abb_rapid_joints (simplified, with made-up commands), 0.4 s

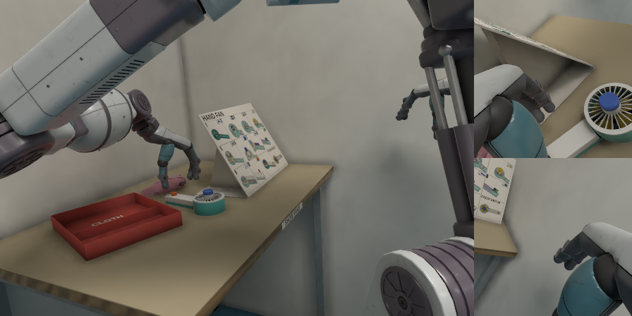R joints -4 32 23 134 43 -60 -2, 512 -396 181, 34 5 -94, 93 15 34, 119, tips 21 -14 152, 30 130 154, 6 130 154. L joints 34 58 -27 103 81 -61 -37, 611 344 89, 1 0 -100, -55 83 0, 85, tips 22 -5 153, 30 -114 155, 6 -107 154. Torso joints 525. Base. Camera -432 378 358, 96 -20 -21, -22 -97 -8
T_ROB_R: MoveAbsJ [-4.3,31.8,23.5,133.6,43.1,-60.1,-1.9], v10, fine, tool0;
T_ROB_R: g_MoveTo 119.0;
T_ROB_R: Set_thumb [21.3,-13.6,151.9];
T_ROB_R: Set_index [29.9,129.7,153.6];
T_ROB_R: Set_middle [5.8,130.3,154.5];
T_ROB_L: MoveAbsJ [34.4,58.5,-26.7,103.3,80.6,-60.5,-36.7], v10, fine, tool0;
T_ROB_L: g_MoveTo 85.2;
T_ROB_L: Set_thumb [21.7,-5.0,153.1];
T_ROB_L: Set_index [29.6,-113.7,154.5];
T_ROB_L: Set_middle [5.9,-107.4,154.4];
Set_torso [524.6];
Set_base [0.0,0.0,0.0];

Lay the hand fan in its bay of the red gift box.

T_ROB_R: MoveAbsJ [-4.3,31.8,23.4,133.7,43.0,-60.2,-1.8], v10, fine, tool0;
T_ROB_R: Set_thumb [21.2,-13.5,151.9];
T_ROB_R: Set_index [30.0,129.5,153.6];
T_ROB_R: Set_middle [5.7,130.2,154.5];
T_ROB_L: MoveAbsJ [32.0,59.5,-25.7,105.7,77.0,-57.4,-29.4], v30, fine, tool0;
T_ROB_L: g_MoveTo 55.7;
T_ROB_L: Set_thumb [21.7,-21.4,153.1];
T_ROB_L: Set_index [29.6,-96.7,154.6];
T_ROB_L: Set_middle [5.9,-96.4,154.4];
Set_base [0.2,0.0,0.0];
